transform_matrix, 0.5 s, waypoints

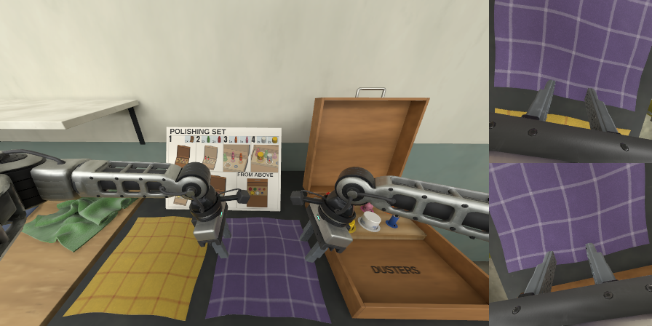R 416 -71 53, -5 24 -97, 98 20 0, 45. L 371 139 53, 5 -24 -97, -98 -20 0, 45. Base. Head 15 30. Camera 128 23 453, 84 22 -50, 25 -97 0
right matrix: -0.195 0.979 -0.050 0.416 0.949 0.202 0.241 -0.071 0.246 0.000 -0.969 0.053; gripper: 0.045
left matrix: 0.190 -0.981 0.046 0.371 -0.951 -0.196 -0.240 0.139 0.245 0.002 -0.970 0.053; gripper: 0.045
base: 0.000 0.000 0.000
head: 0.254 0.528

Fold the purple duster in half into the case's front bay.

right matrix: -0.195 0.980 -0.047 0.416 0.949 0.201 0.242 -0.071 0.246 0.003 -0.969 0.013
left matrix: 0.191 -0.980 0.050 0.371 -0.950 -0.197 -0.241 0.139 0.246 -0.002 -0.969 0.013
